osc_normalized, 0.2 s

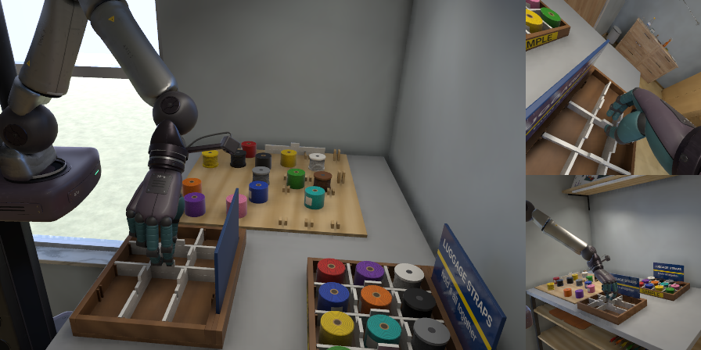R 425 -302 60, -4 -3 -100, -10 -99 3, 15, tips 15 32 125, 23 62 125, 7 62 126, -10 41 65, -22 39 59. Base. Camera 576 -857 455, 1 91 -41, 100 0 2

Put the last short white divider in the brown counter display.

[0.075, 0.200, 0.099, 0.000, 0.015, 0.097, 0.68, 0.000, 0.000, 0.000, 0.000, 0.000, 0.000, 0.000, 0.000, 0.000, 0.000, 0.000, 0.000, 0.000, 0.000, 0.000, 0.000, 0.000, 0.000]
